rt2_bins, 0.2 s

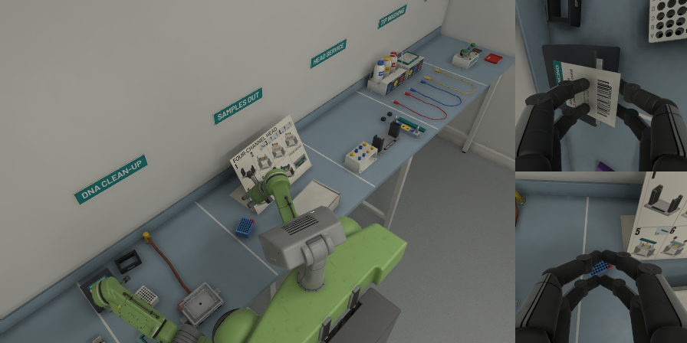R 546 -250 248, 60 1 -80, 5 -100 3, 0, tips 18 -5 146, 18 8 146, -18 5 146, -18 -8 146. L 690 366 80, 53 0 -85, -85 0 -53, 29, tips 19 22 147, 18 -22 146, -18 -22 146, -18 22 147. Base. Camera -251 401 1429, 53 -47 -71, -69 -72 -5

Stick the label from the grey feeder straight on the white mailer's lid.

0 128 128 128 128 128 128 255 128 128 128 128 128 128 128 128 128 128 128 128 132 128 129 128 125 128 216 128 126 128 128 130 128 128 130 128 128 125 128 128 128 128
